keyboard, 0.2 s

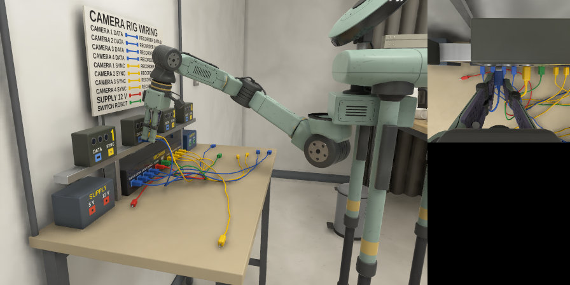R -201 201 948, -25 97 7, 26 0 97, 17. Base. Camera 381, 0 23 97, 100 0 0

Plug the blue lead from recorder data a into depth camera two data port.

> a6 w2 x17
